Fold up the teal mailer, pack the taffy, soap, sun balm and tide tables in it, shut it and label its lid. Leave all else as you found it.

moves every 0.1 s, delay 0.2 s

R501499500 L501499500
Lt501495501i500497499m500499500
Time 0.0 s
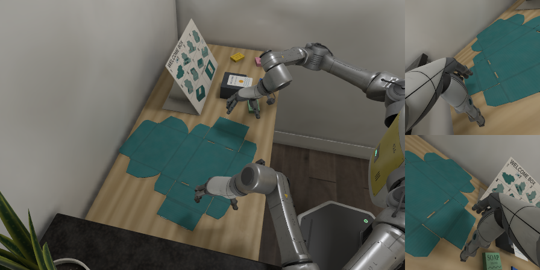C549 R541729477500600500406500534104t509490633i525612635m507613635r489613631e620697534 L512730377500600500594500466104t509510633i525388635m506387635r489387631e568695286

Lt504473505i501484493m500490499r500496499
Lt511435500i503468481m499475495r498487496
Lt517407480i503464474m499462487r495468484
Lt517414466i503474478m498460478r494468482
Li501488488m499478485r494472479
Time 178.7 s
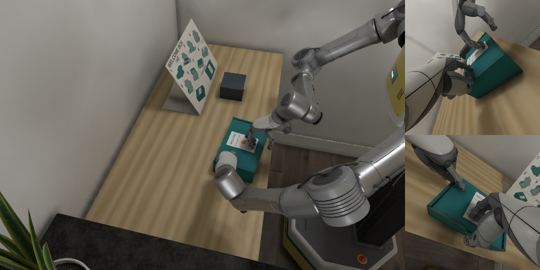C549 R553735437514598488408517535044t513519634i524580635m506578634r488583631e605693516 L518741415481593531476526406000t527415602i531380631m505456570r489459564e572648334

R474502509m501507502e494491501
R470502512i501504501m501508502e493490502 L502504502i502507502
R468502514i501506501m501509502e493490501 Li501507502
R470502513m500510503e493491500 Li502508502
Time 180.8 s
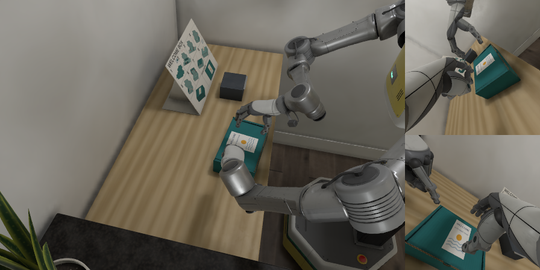C549 R546710442476597508409474533080t511503634i525598636m506599635r488599631e597681517 L522717402480594529476524406000t527415602i531382632m505456570r489459564e579627322

hold
L501499501
R502499500
R502499500
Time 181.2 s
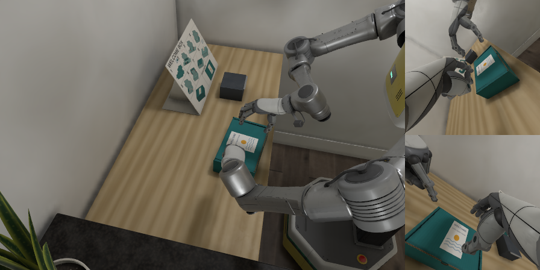C549 R546710443476597508409474532080t511503634i525598636m506599635r488599631e597681517 L521718402480594528476524406000t527415602i531382631m505456570r489459564e579626322

R503499500 L502498500
hold
hold
hold
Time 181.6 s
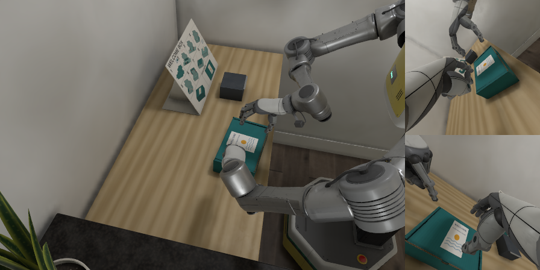C549 R547710442476597508409474532080t511503634i525598636m506599635r488599631e597681517 L522717402480594528476524406000t527415602i531382631m505456570r489459564e579626322

Lt500501502
Lt497512514i498501501m500502510r500502504
Lt491539529i496504502m500494536r500503525
Lt484579531i495508504m500461560r498476559
Lt486574519i496508503m501439554r498436562
Lt491557503i497503502m501443530r498432541
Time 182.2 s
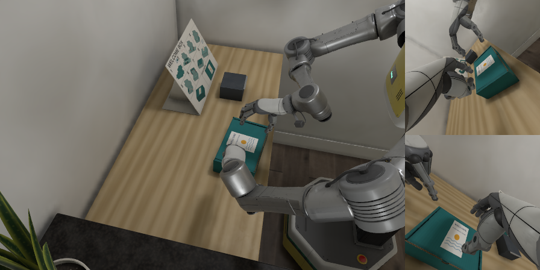C549 R547710442476597508409474532080t511503634i525598636m506599635r488599631e597681517 L522717402480594528476524406016t519450631i527385634m505452606r489462592e579626322

Lt496529495i499499500m501464506r501449510
Lm501483500
Lr501491498
Lm500496500
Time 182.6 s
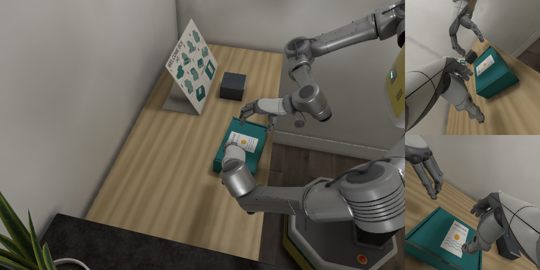C549 R547710442476597508409474532080t511503634i525598636m506599635r488599631e597681517 L522717402480594528476524406104t509509633i525387635m507389635r488390632e579626322

hold
Lr500499500
hold
hold
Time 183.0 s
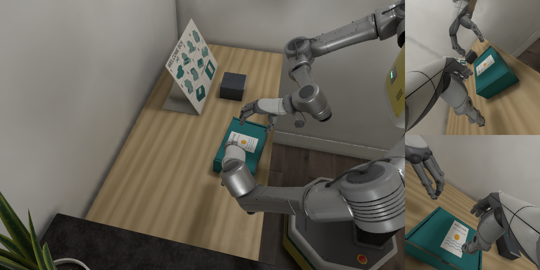C549 R547710442476597508409474532080t511503634i525598636m506599635r488599631e597681517 L522717402480594528476524406104t509510633i525387635m507387636r488387631e579626322

hold
hold
hold
hold
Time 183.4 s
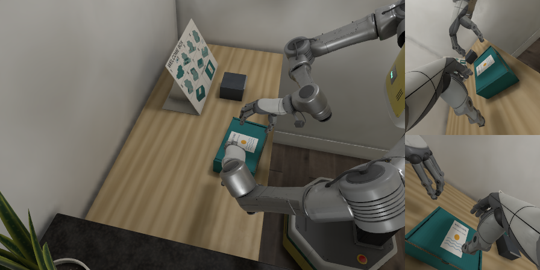C549 R547710442476597508409474532080t511503634i525598636m506599635r488599631e597681517 L522717402480594528476524406104t509510633i525387635m507387636r488387631e579626322

hold
hold
hold
hold
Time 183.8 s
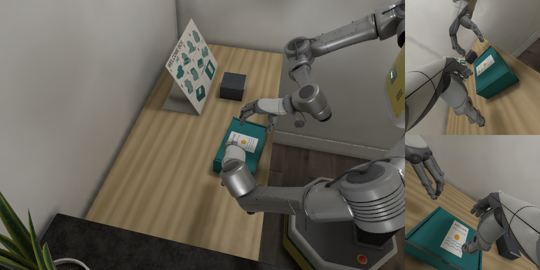C549 R547710442476597508409474532080t511503634i525598636m506599635r488599631e597681517 L522717402480594528476524406104t509510633i525387635m507387636r488387631e579626322

done
